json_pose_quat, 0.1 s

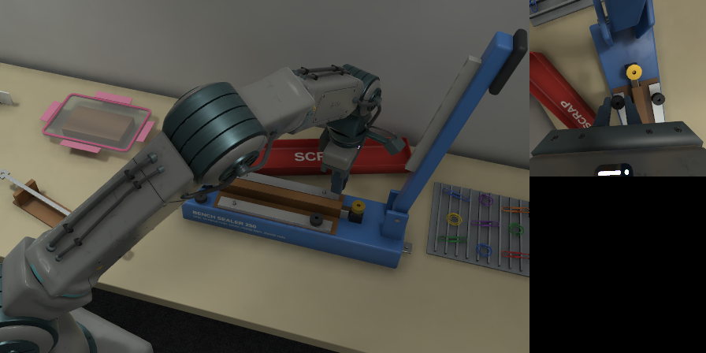R 593 -271 104, 0 -1 -100, -100 -1 0, 23. Base. Camera -138 -466 951, 60 29 -75, 45 -89 2
{"arm": {"position": [0.593, -0.271, 0.104], "rotation": [0.003, 0.712, -0.702, 0.006], "gripper": 0.023}, "base": [0.000, 0.000, 0.000]}

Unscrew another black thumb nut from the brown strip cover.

{"arm": {"position": [0.595, -0.280, 0.104], "rotation": [0.004, 0.529, -0.849, 0.007], "gripper": 0.000}}
